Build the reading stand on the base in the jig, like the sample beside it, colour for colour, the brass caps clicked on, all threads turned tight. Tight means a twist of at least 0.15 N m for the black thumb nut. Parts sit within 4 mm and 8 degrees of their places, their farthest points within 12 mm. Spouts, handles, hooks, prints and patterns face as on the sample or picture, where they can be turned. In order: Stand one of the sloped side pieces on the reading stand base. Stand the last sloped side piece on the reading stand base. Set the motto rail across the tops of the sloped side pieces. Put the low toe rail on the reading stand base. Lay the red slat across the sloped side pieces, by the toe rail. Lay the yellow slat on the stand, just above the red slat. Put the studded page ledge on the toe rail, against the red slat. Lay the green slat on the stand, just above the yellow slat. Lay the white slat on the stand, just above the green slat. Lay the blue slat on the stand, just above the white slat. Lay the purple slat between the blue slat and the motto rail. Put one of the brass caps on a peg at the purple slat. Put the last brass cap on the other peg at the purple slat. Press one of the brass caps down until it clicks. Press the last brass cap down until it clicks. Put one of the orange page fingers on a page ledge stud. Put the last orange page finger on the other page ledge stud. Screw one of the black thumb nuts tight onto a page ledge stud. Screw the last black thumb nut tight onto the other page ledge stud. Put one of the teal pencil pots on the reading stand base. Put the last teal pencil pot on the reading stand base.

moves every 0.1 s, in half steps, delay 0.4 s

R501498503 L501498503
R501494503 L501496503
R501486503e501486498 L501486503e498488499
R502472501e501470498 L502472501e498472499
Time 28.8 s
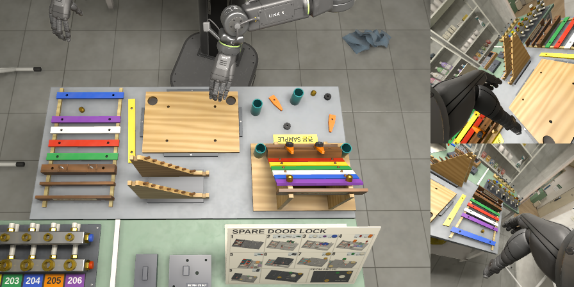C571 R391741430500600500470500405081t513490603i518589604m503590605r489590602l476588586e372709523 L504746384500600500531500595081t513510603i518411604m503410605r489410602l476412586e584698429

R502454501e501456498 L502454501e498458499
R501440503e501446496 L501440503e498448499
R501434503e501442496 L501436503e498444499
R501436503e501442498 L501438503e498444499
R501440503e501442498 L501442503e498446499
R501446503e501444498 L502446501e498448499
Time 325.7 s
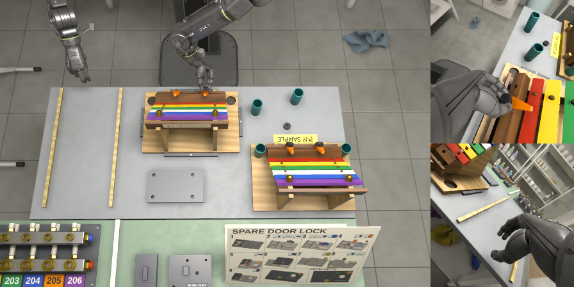C571 R387789415500599490521490403031t513518604i520561605m505561606r492534556l482533550e354731510 L493788403501564423438440449017t514475604i520446605m505446605r491464547l481465543e531700436

L501498504499498502500t500501500i500499500m500499500
L501498504498490512500t500501500m500499500
L503498505500478527500t500502500i500498500m500498500
L502498507498458552500t500502500i500498500m500498500
L502498507499440575500t500506500i500494500m500494500r500501501l500501501e613534508
L503498505498424594500t500507500i500493500m500493500r500502503l500500502
L505498504498414604500t499506500r500501505l500501503
L505496504499408609500l501502505
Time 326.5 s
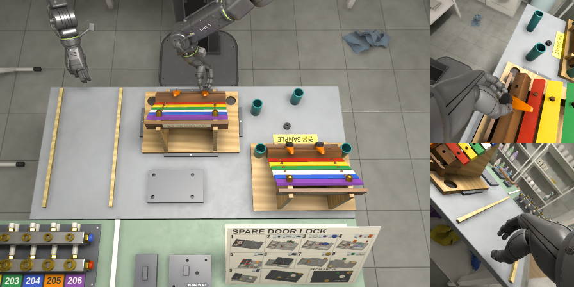C571 R387789415500599490521490403031t513518604i520561605m505561606r492534556l482533550e354731510 L493788403501564423443437447021t514477604i520444605m505444605r491464547l481465543e532700436

L503496505500408613500r500500502
L503496505499408615500r500500502l500500502
L503496503499408615500l500500501
L503498503499406615500r500500502l500500501
L503498503497406615500
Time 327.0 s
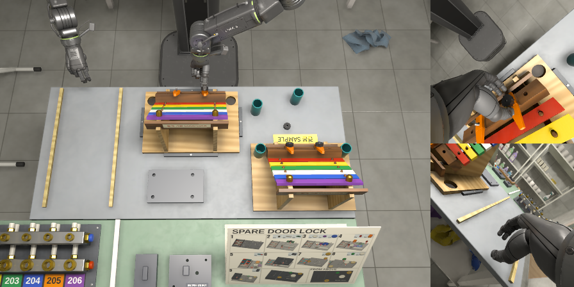C571 R387789415500599490522490403031t513518604i520561605m505561606r492534556l482533550e354731510 L493788404502564423525425439036t513485604i520436605m505436606r491466552l482467547e561710441

L503498503497408615500r500500502l501500501
L505498504495408614500
L506498502495408614500
L508500501496406612500
L510500501498404613500e390690696
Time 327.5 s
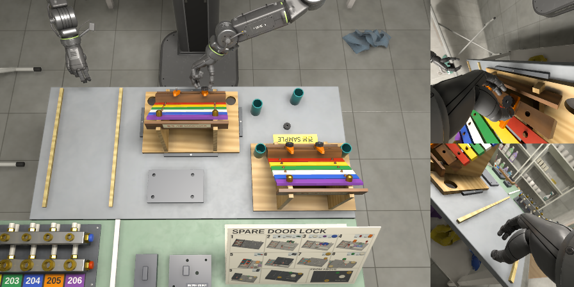C571 R387789415500599490522490403031t513518604i520561605m505561606r492534556l482533550e354731510 L492788405502565424591468475037t513485604i520436605m505436606r491466554l482467549e578729455

L514502502498402613500e336672706
L518506502498400613500e289640704
L520510502500400611500e276594672
L520514504501400609500e302552614
L513512504500402611500e353522546
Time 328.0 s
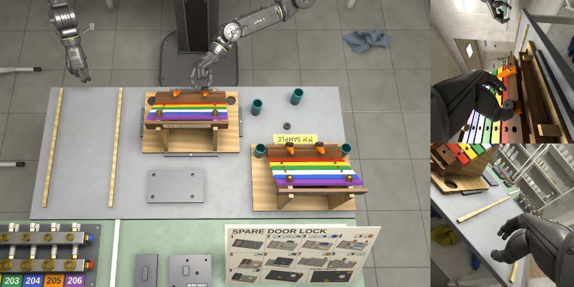C571 R387789415500599490522490403031t513518604i520561605m505561606r492534556l482533550e354731510 L490786404499564424585541533037t512486604i520436605m505436606r491466555l482467550e574764485

L508504502497404608500e401508488
L504498501495410603500e423502459
L504496501494426584500
L501498503497444564500e443496469
L501498504498464539500
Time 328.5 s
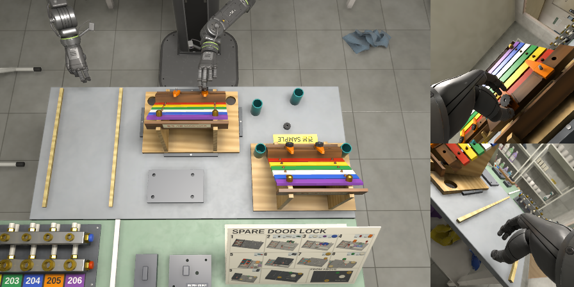C571 R387789415500599490521490403031t513518604i520561605m505561606r492534556l482533550e354731510 L493788404500566425493575565037t512486604i520436605m505436606r491466555l482467550e535783512

hold
hold
hold
hold
hold
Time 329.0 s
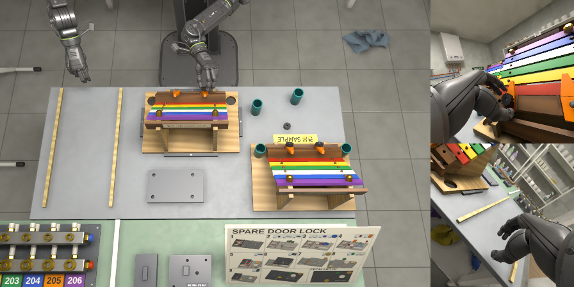C571 R387789415500599490521490403031t513518604i520561605m505561606r492534556l482533550e354731510 L493788404501564423435559548037t512486604i520436605m505436606r491466555l482467550e526783507

L500500500t500494500i500505500m501506499
L501500498t500489500i500510500
L501498496t500495500m500505500
Lt500496500i500504500m500504500
L503496499t500497500i500502500m500504500
L503498499501502498500t501496499m500501499
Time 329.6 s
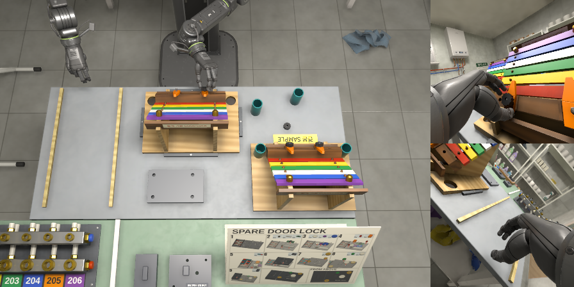C571 R387789415500599490521490403031t513518604i520561605m505561606r492534556l482533550e354731510 L493788404501564423433557547035t512485604i520437605m505437605r491466555l482467550e525783507

L502498501499510489500t501491497i499503499m500502499r500500498l500500498
L502498501500522475500t501489497i499504499m500502499
L500498500499542449500m500503499r500500498e591500478
L502498501500562427500i499506499m500504499r500500498l501500498e630492466
L501500503500578406500t501489497i499507498m500505498r500500498
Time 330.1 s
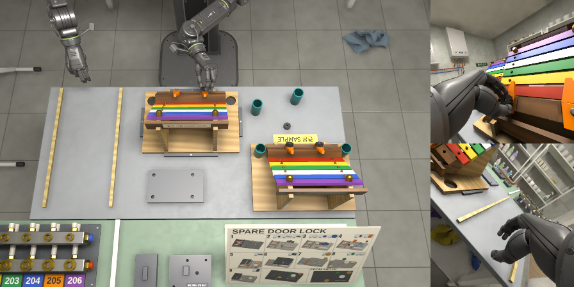C571 R387789415500599490521490403031t513518604i520561605m505561606r492534556l482533550e354731510 L493788403501564423433557547020t512478605i520445605m505445605r491466555l482467550e525783506

L503502503502586396500t501487497i499508498m499506498r500500498l501500498
L501502503501592389500t501486496r500500498l500500498
L501500503501594389500t501485496i499508498m500506498r500500498e658422420
L501500503500596387500r500500498l500500498
L501500503500596387500r500499498
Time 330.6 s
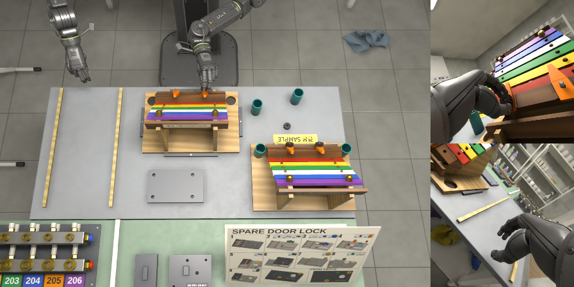C571 R387789415500599490522490403031t513518604i520561605m505561606r492534556l482533550e354732510 L493787403501564423480576562018t512476604i520446605m506445604r491466552l483467547e548781501

L503500503500596387500
L503500503502596387500e585322351
L505500504502594387500
L508500502504594388500t503484495i499506498r500499499l500499499
L508500502505594386500t503485496i499505499m500504499e469268347
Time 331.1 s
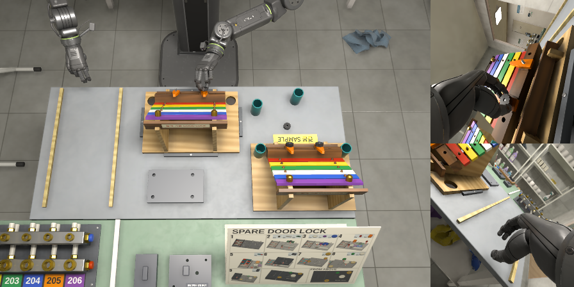C571 R388789415500599490522490403031t513518604i520561605m505561606r492534556l482533550e354731510 L492788403502564423563559550017t511476604i520448605m505446604r492466549l482467544e571768487

L508500502503594385500i499504499m500503499r500499499e418254354
Re502506501 L510500501503594384500t503485496l500499500e376256375
L516498497501592383500t503485496i500501499m500501500e354296405
L514494494501590383500t501487497i500499500m500500501e359362434
L512494495501590383500e380434456
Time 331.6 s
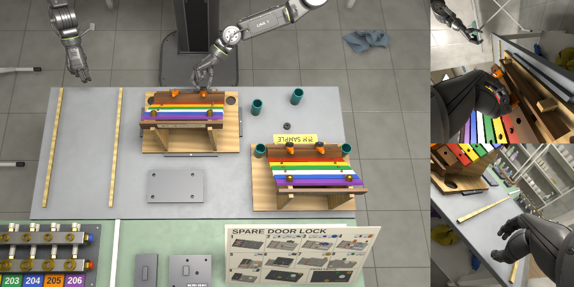C571 R388789415500599490522490403031t513518604i520561605m505561606r492534556l482533550e354731510 L491788404500563422598485487018t511478605i519449605m505447604r492464548l482466543e577724453

L507496498503592384500t500486496i500504499m499505498e385476466
L504500501505594384500i499506498m499507497e396516471
L502500501507592387500i499507498e394524477
L499498502504586394500t499487496
L499498504503570411500t499485495m500507498
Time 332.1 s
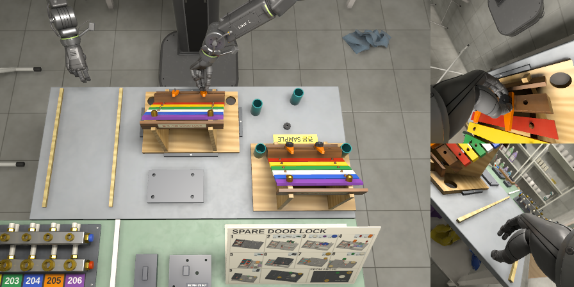C571 R387789416500599490521490403031t513518604i520561605m505561606r492534556l482533550e354732510 L493788403501562422547431445017t514476604i520447605m505445605r492464547l482465543e558699440

L499498504502554434500t499483495
L499500504501532458500
L499500502t499484495
Lt498485496i500505499m501506498
Lt498487496i500504499m501505498
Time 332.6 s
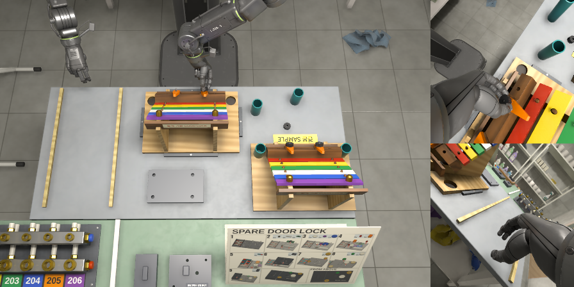C571 R387789415500599490521490403031t513518604i520561605m505561606r492534556l482533550e354732510 L493788403500564423457430442016t513476604i520449605m504446604r492464547l482465543e538701436

Lt498488496
Lt498490497i499502499m500504499
Lt499493498i499501499m500503499
L501500504t500497500i500501500m500501500
L500498506499500502500t501500500i501500500m500499500
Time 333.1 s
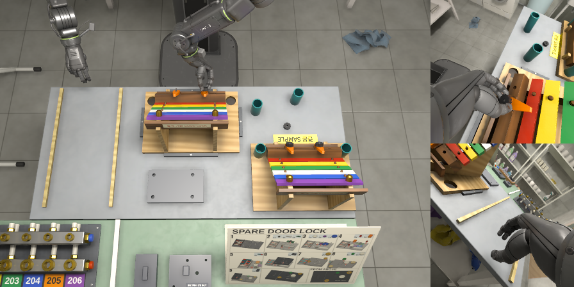C571 R387789415500599490521490403031t513518604i520561605m505561606r492534556l482533550e354732510 L493788403501564423438440449016t513476604i520449605m506446605r492464547l482465543e532700435

L500498506500492513500t500501500i500499500m500499500
L500498506500478527500t500501500i500498500m500498500
L500498506498458552500t499502500i500497500m500498500
L502498507500438573500t499505500i500493500m500494500r500501501l500500501e592510508
L503498505500424592500t500507499i500490500m500492500r500501504l500501503
L503496505498414604500i499492500m500494500r500501503l500501502
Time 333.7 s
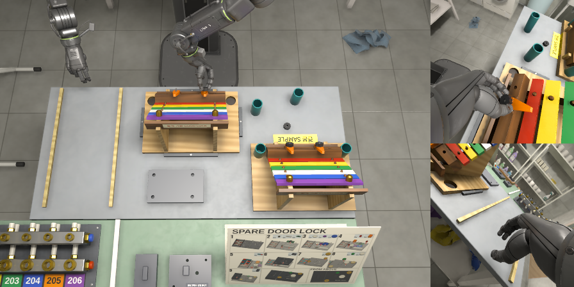C571 R387789415500599490521490403031t513518604i520561605m505561606r492534556l482533550e354732510 L493788403501564423441438448020t513478605i521447605m506444605r492464547l482465543e534701435

L501496503499408611500t500503500l501501504
L501496504498406613500r500502503l500500503
L501496504499406615500
L501496504499408615500r500501503
L501498503499408615500r500499503l501501502
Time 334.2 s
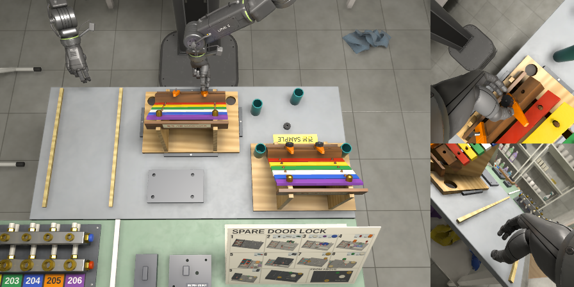C571 R387789415500599490522490403031t513518604i520561605m505561606r492534556l482533550e354732510 L493788404501564423496423436035t513485604i521437605m506436605r492465550l482466545e550703437

L503498503497408615500
L503498503497408615500
L506498502495406614500
L506498502495406614500
L508498501495406614500
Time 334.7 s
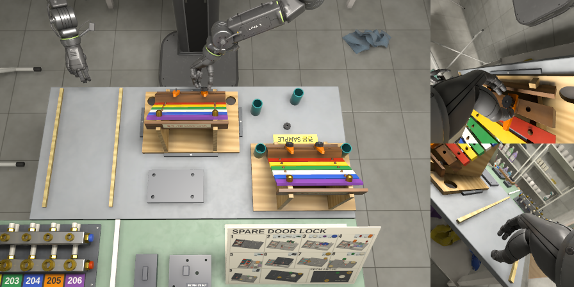C571 R387789415500599490522490403031t513518604i520561605m505561606r492534556l482533550e354732510 L492788404502564423581454464038t513486605i520436605m506436605r492467554l482466549e574721450

L510498501495404614500
L515500500498402613500
L518504502498400613500e290642706
L520512502500400611500e275598674
L520516504501400609500e304556614
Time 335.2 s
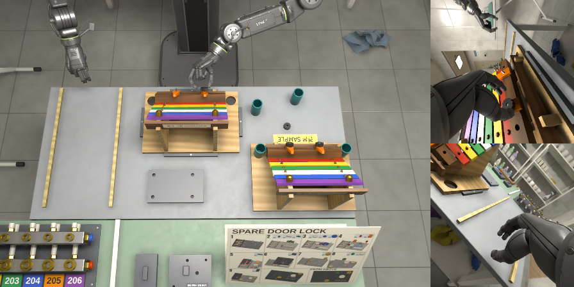C571 R387789415500599490521490403031t513518604i520561605m505561606r492534556l482533550e354732510 L490787404499565424590534528038t513486605i520436605m506436605r492466556l482467550e575764484

L514512502501402609500e353524546
L508504501497404608500e401508488
L504498499495410603500e430500450
L504496501494426586500e440498452
L501496503497444564500
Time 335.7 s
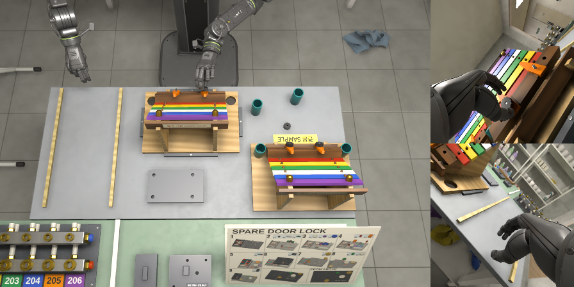C571 R387789415500599490521490403031t513518604i520561605m505561606r492534556l482533550e354732510 L492788404500565424512575565038t512486605i520436605m506436605r492466556l482467550e540783512

L499498504498464539500
hold
hold
hold
hold
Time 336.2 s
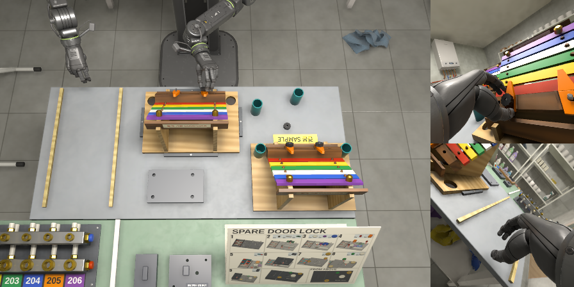C571 R387789415500599490521490403031t513518604i520561605m505561606r492534556l482533550e354732510 L493788403500564423442563552038t512486605i520436605m506436605r492466556l482467550e530783506

hold
L502500501t500494500i500505500m499505500
L503500499t500489500i500510500m499511500
Lt500495499i500501500m500502500r500500499
L503498497t500499500i500500501m500501500r499500500
Lt500497500i500504500m500503500
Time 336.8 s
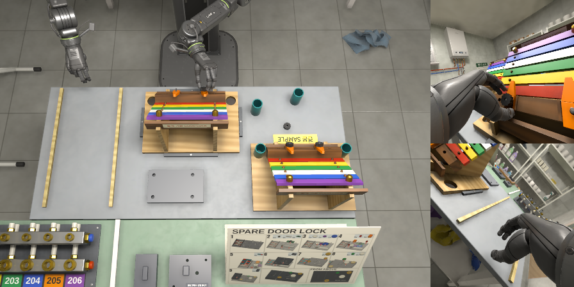C571 R387789415500599490521490403031t513518604i520561605m505561606r492534556l482533550e354732510 L493788404501564423433557546038t512486605i520436605m506436605r492466556l482467550e526783505

L503496499500502500500t500496499i500504499m500504499
L502496501499510489500t500501500i500503500m500501500
L502498501500522475500t500498500i500501500m500501500r501500500
L502498501499542449500t501491498i500504499m500503499r501500499l500500499
L501500503500562427500t502484496i499507498m500506498r500500497l500500498e614494484
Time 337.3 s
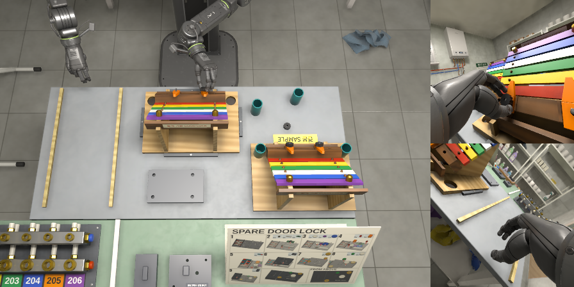C571 R387789415500599490521490403031t513518604i520561605m505561606r492534556l482533550e354732510 L493788403501564423433557547022t512478605i520443605m505443605r491466556l482467550e526783505

L503500503502578408500t502484495i499507498m500507498
L503500503502586396500r500500498l501500498
L501500503501592389500t500485495m500508497r500500498l501499498e664446439
L501500504500594387500t499486496r500500498
L501500504500596387500r500500498l500500498e656396392
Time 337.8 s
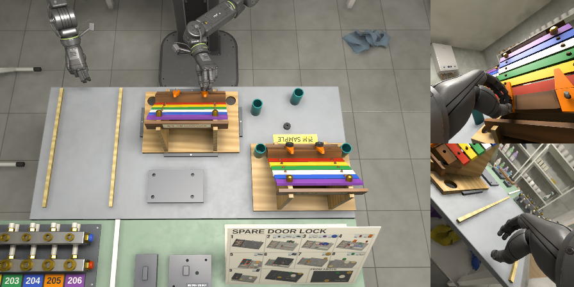C571 R387789415500599490521490403031t513518604i520561605m505561606r492534556l482533550e354732510 L492788403501564423463572559017t513476604i520446605m505445605r492466554l482467549e541783503

L501500504500596387500
L503500505502596387500t501485495r500500498l500500498
L505500504502596387500
L507500504502594387500e553300345
L510500503502594387500t501484495m499506498r500499498l500499499
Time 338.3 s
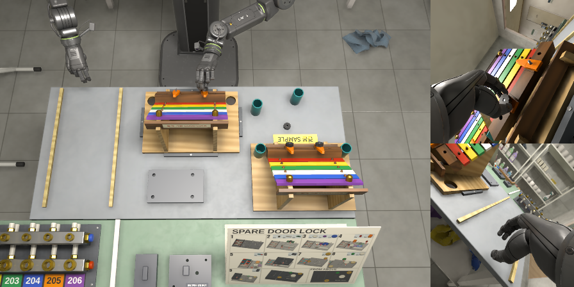C571 R387789415500599490522490403031t513518604i520561605m505561606r492534556l482533550e354732510 L492788403502564423547568557017t513476604i520447605m506446605r492466551l482466546e565773492

L510500503505594386500
L511500499505594386500
Re500500500 L511498497503592384500e377260377
L514496494501592383500t500483495i500502500m500504499r500499499l500499499e356298406
L514496494499590382500i500501500e361364435
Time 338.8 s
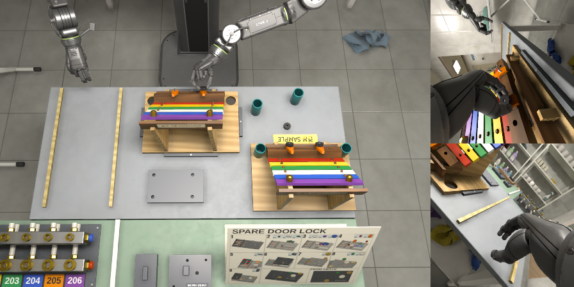C571 R388789415500599490522490403031t513518604i520561605m505561606r492534556l482533550e354732510 L491788404500563422600507506017t513477604i520448604m505447604r492466549l482466544e581741464

L512496495501592383500t499482495m500504498e378434455
L506496500503594384500t498485496i499503499m500506498r499499500e385478466
L504498501505594384500t498488496m501507497e388506471
L503498503507592387500e392524476
L501498504505584392500t499489497
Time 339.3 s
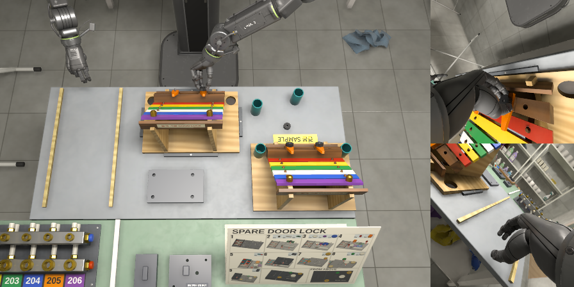C571 R387789415500599490521490403031t513518604i520561605m505561606r492534556l482533550e354732510 L492789403500563422563439452016t514476604i520448605m504446605r492465547l482465543e562702442

L499498504502570413500t500487496
L499498504502552434500t500486496i500504499
L499498504501532458500t500485495
hold
Lm499508497
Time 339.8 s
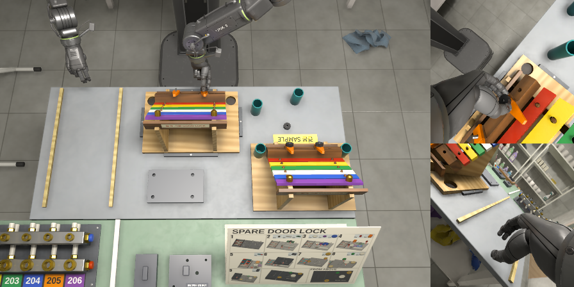C571 R387789415500599490521490403031t513518604i520561605m505561606r492534556l482533550e354732510 L493788403500563423471426439017t512476604i520448605m506445605r491464547l482464543e542701436

Lt499486496
hold
hold
L501498504t499493498i499502499m500504499
L501498504499500502500t500500499i500501500m501500500
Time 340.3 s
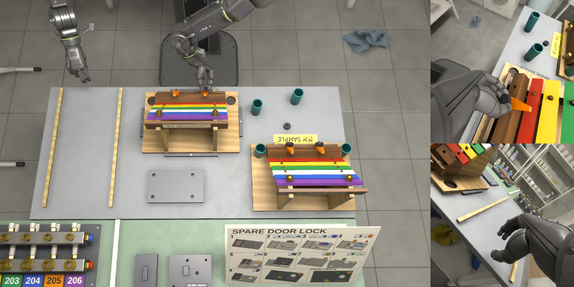C571 R387789415500599490521490403031t513518604i520561605m505561606r492534556l482533550e354732510 L493788403501564423438440449016t513475604i520448605m505445605r491464547l482464543e532701435

L500498506500490513500t500501500i500499500m500499500
L500496506500478527500t500501500i500498500m500498500
L502496507500458552500t500502500i500498500m500498500
L502498507499440575500t500502500i500497500m500497500
L503498505498424594500t500507500i500491500m500493500r500502502l500502502
L503498503498414604500t500507500m500494500r501502503l500501502
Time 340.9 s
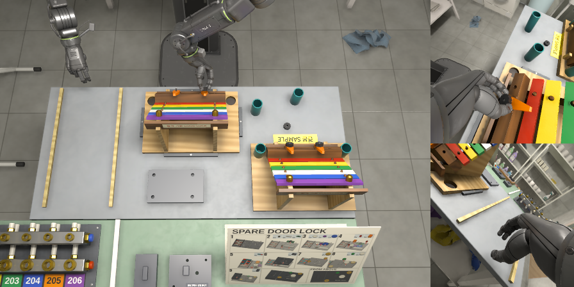C571 R387789415500599490521490403031t513518604i520561605m505561606r492534556l482533550e354732510 L493788403501564423441439448020t513477604i521446605m505444605r491464547l482464543e532701435

L503496505499408609500r500501505l500501503
L503496505500406613500i499498500r500500504
L503496505499406615500l501502503
L503496503499408615500r500500502l501501503
L501496503497408615500r500500502
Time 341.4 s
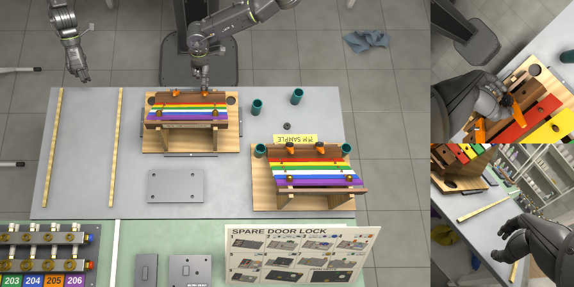C571 R387789415500599490522490403031t513518604i520561605m505561606r492534556l482533550e354732510 L493788404501564423506423437035t513484604i521437605m505436605r492466549l481466544e550705438

L501498503497408615500
L503498503497408615500r500500502l500500502
L506498502497408615500
L508498502497406615500
L508498501495404614500
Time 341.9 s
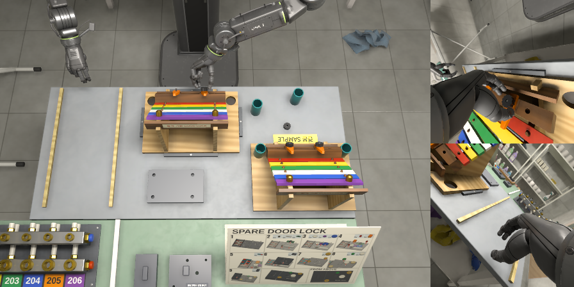C571 R387789415500599490522490403031t513518604i520561605m505561606r492534556l482533550e354732510 L492788404502564423591468475037t513485604i520436605m505436605r491466554l482467549e578728454

L510498501496404612500
L515502500496402612500
L518506502498400613500e291638704
L522512503500400611500e284592666
L520514504501400609500e316550605
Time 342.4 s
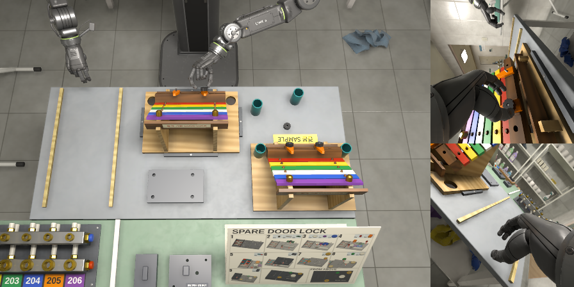C571 R387789415500599490521490403031t513518604i520561605m505561606r492534556l482533550e354732510 L490787404499565424590534528037t513485604i520436605m505436605r491466556l482467550e578757477

L513510504501402609500e362522538
L506504502497404608500e405508482
L504498501495410603500e423502457
L502496501494426586500
L501496503497444564500
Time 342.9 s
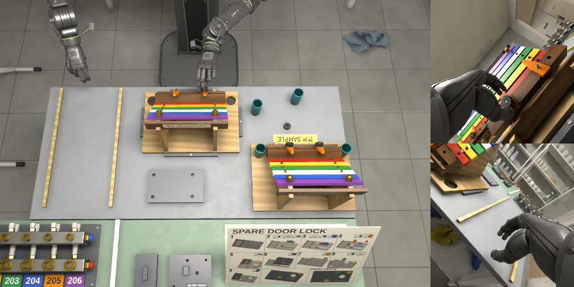C571 R387789415500599490521490403031t513518604i520561605m505561606r492534556l482533550e354732510 L493788404500566424502576566037t513485604i520436605m505436605r491466556l482467550e540783512

L499498502498464539500
hold
hold
hold
hold
